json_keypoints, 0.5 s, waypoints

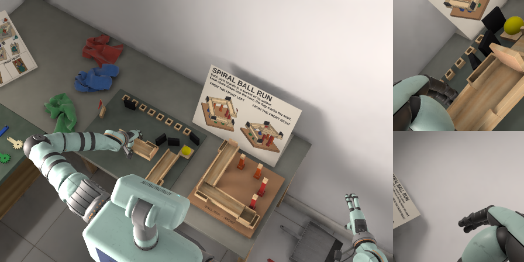R 457 -461 1134, 50 29 -82, 71 41 58, 81, tips 13 -10 103, 18 89 104, 3 90 105. L 424 382 796, 1 0 -100, -100 1 -1, 51, tips 13 -8 105, 17 -72 106, 3 -72 105. Base. Camera -203 -299 2501, 42 25 -87, 53 -85 1
{"right": {"points": [397.4, -496.0, 1231.5, 421.9, -481.9, 1104.5, 493.0, -440.7, 1162.7], "thumb": [12.6, -10.4, 103.3], "index": [17.8, 89.1, 104.3], "middle": [3.4, 89.5, 105.2]}, "left": {"points": [423.6, 381.9, 915.6, 388.7, 382.2, 795.4, 460.0, 381.7, 795.8], "thumb": [13.1, -7.8, 104.7], "index": [17.4, -71.6, 105.7], "middle": [3.4, -71.8, 105.5]}, "base": [0.0, 0.0, 0.000]}

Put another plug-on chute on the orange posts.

{"right": {"points": [397.1, -496.7, 1231.2, 421.7, -482.5, 1104.3, 492.7, -441.3, 1162.4], "thumb": [12.6, -10.2, 103.3], "index": [17.8, 89.0, 104.3], "middle": [3.4, 89.4, 105.3]}, "left": {"points": [452.5, 301.4, 987.8, 424.8, 301.7, 867.7, 481.0, 301.2, 868.0], "thumb": [13.8, -22.8, 103.5], "index": [17.3, -62.4, 104.6], "middle": [3.4, -64.7, 104.4]}, "base": [0.0, -0.1, 0.000]}
